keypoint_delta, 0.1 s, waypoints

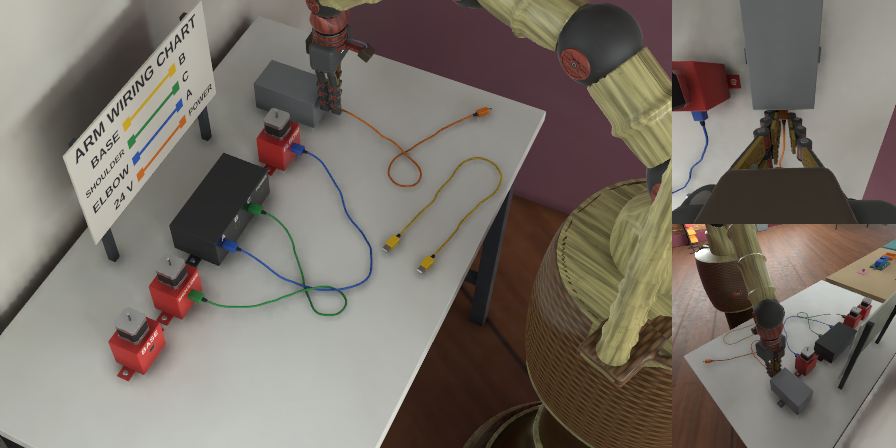R -26 1461 1415, 2 100 -1, 42 0 91, 11. Base. Camera 2338, -1 80 60, 100 1 0

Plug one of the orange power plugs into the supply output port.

R497498503499500514490499493 B501501500
